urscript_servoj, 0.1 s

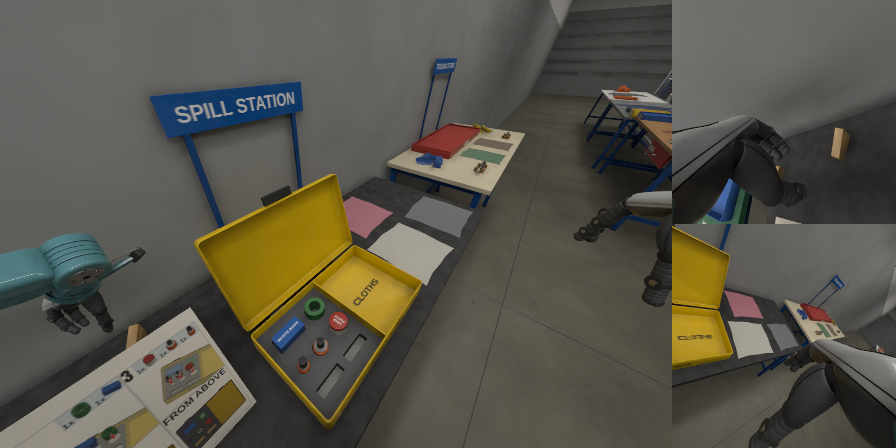R joints 65 71 -28 127 -104 100 -136, 400 -334 469, 0 0 -100, 100 0 0, 96, tips 15 -12 123, 21 106 124, 4 106 125. L joints 99 96 -115 117 52 -97 116, 273 568 240, -13 -2 -99, 7 -100 1, 48, tips 15 -16 124, 21 -78 125, 4 -78 125. Torso joints 448. Base. Camera 115 15 700, 79 14 -60, 17 -99 0
servoj([1.1387, 1.2362, -0.4834, 2.2079, -1.8200, 1.7397, -2.3738]) # right
rq_move(0) # right
set_thumb([0.015, -0.012, 0.123]) # right
set_index([0.021, 0.106, 0.124]) # right
set_middle([0.004, 0.106, 0.125]) # right
servoj([1.7349, 1.6677, -2.0059, 2.0378, 0.9068, -1.6981, 2.0237]) # left
rq_move(129) # left
set_thumb([0.015, -0.016, 0.124]) # left
set_index([0.021, -0.078, 0.125]) # left
set_middle([0.004, -0.078, 0.125]) # left
set_torso([0.448])
set_base([0.000, 0.000, 0.0000])

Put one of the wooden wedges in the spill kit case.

servoj([1.1393, 1.2357, -0.4838, 2.2081, -1.8205, 1.7407, -2.3736]) # right
servoj([1.6850, 1.7061, -2.0329, 1.9325, 0.9086, -1.6366, 2.0347]) # left
set_thumb([0.016, -0.015, 0.124]) # left
set_base([0.000, 0.000, -0.0001])
